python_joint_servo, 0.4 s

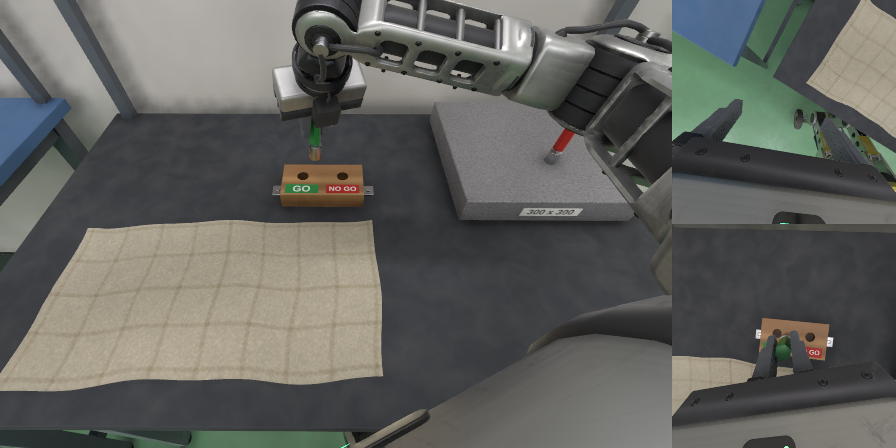R joints 74 41 -71 106 -123 91 -115, 520 -176 143, 42 -5 -91, -11 -99 0, 18. L joints 146 98 -122 122 -86 104 -159, 323 410 226, 17 -2 -98, -10 -99 0, 110. Torso joints 406. Base. Head -24 52. Camera 109 -30 452, 56 -25 -79, -41 -91 0
right.servo_j([1.290, 0.723, -1.240, 1.841, -2.141, 1.583, -2.004])
right.gripper.move(0.018)
left.servo_j([2.542, 1.706, -2.121, 2.132, -1.506, 1.820, -2.779])
left.gripper.move(0.110)
torso.move(0.406)
base.move(0.000, 0.000, 0.000)
head.move(-0.419, 0.907)

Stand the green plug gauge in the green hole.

right.servo_j([1.240, 0.658, -1.289, 1.776, -2.221, 1.505, -1.992])
right.gripper.move(0.001)
left.servo_j([2.542, 1.708, -2.121, 2.132, -1.505, 1.820, -2.781])
head.move(-0.418, 0.905)
